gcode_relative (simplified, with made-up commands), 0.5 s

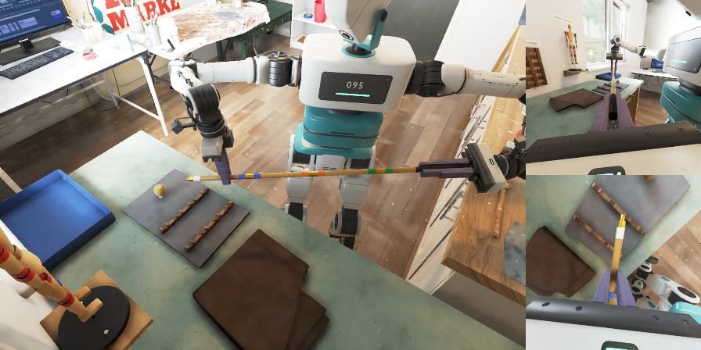R 423 -346 996, 3 12 -99, -99 -9 -4, 14. L 372 194 1057, 9 -99 -10, -98 -11 17, 14. Base. Camera 971 -147 1612, -68 -11 -73, -15 99 -1

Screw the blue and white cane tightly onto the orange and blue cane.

T1 G91 G1 X-1.1 Y-0.9 Z-0.1 A-0.4 B7.9 C0.6 S8.5
T2 G91 G1 X-0.9 Y0.1 Z-0.2 A13.8 B-57.7 C-14.5 S0.0
